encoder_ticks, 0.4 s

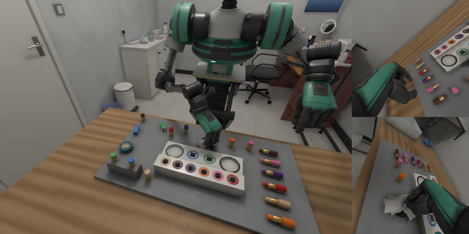R joints 24 15 -39 106 34 -75 -15, 424 32 824, 0 0 -100, 50 87 0, 0, tips 11 42 123, 21 46 124, 4 51 125, -12 47 122, -28 49 110. L joints 12 50 1 131 43 -91 30, 439 285 977, -1 0 -100, -100 -1 1, 15, tips 15 -26 124, 15 -68 126, 6 -44 75, -10 -40 66, -22 -39 60. Torso joints 274. Base. Camera 928 51 1292, -77 -26 -59, -32 95 0
2322,2217,1605,3258,2440,1195,1872,0,11,42,123,21,46,124,4,51,125,-12,47,122,-28,49,110,2189,2620,2060,3544,2532,1016,2393,15,15,-26,124,15,-68,126,6,-44,75,-10,-40,66,-22,-39,60,274,0,0,2048

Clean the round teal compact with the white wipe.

2308,2221,1598,3275,2429,1195,1883,0,21,78,102,18,25,113,5,38,119,-12,48,122,-27,50,110,2190,2620,2060,3543,2532,1017,2393,15,15,-26,124,16,-67,125,6,-44,75,-10,-41,66,-21,-40,59,274,0,0,2048
